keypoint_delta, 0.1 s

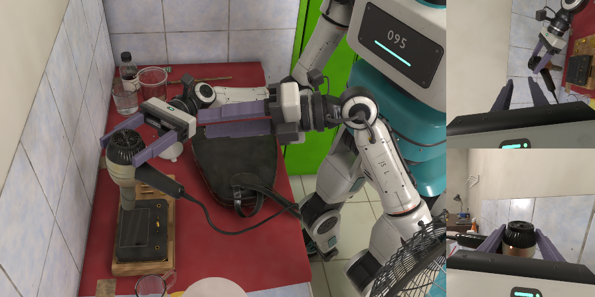R -201 650 628, -59 -11 -80, -81 1 59, 80. L -21 538 587, -97 23 9, 25 93 26, 42. Base. Camera 982, 1 72 70, 100 -1 0

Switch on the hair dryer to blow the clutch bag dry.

R497497482493501505507502495 L500500500501500500501500500
